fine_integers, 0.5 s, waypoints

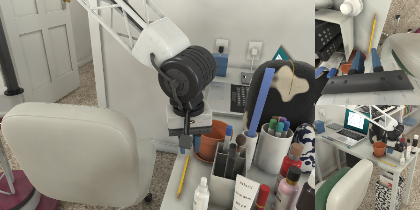R 901 560 118, -3 12 -99, -47 -88 -10, 22. Camera 1278 254 468, -77 44 -45, 49 87 1
90076,56017,11767,-29386,7263,842,2223

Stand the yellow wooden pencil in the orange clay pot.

90984,54014,3328,-28718,11888,1231,2223
